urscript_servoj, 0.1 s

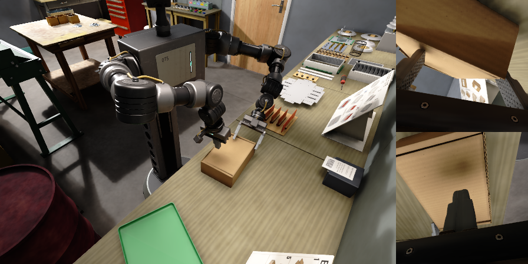R joints 105 19 -107 114 -60 8 84, 457 -67 148, -1 23 -97, -98 -20 -3, 0. L joints 75 46 -99 113 -26 -2 83, 487 94 79, 15 -76 -64, 92 34 -18, 99. Torso joints 776. Base. Camera 862 -543 776, -56 50 -66, 68 73 -1
servoj([1.8295, 0.3353, -1.8702, 1.9911, -1.0460, 0.1324, 1.4602]) # right
rq_move(255) # right
servoj([1.3125, 0.8061, -1.7349, 1.9803, -0.4611, -0.0266, 1.4405]) # left
rq_move(24) # left
set_torso([0.776])
set_base([0.000, 0.000, 0.0000])

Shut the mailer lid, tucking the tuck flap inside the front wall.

servoj([1.7859, 0.3897, -1.8732, 1.8017, -1.0016, 0.2441, 1.2557]) # right
rq_move(254) # right
servoj([1.3178, 0.7934, -1.7214, 1.9634, -0.4864, -0.0312, 1.5486]) # left
rq_move(25) # left
set_base([0.000, 0.000, 0.0004])
